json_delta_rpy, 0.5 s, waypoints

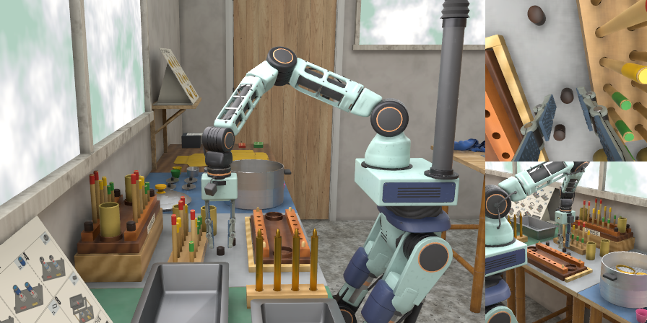R 529 164 45, -1 0 -100, 100 2 -1, 38. Base. Camera 490 1442 541, -2 -98 -21, -100 2 0

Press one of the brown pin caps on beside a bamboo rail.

{"arm": {"position": {"x": 1.1, "y": -0.2, "z": -8.6}, "rotation": {"roll": -0.1, "pitch": -0.2, "yaw": -0.8}, "grip": 0.09}, "base": {"forward": 0.0, "left": -0.2, "turn_left": 0.0}}
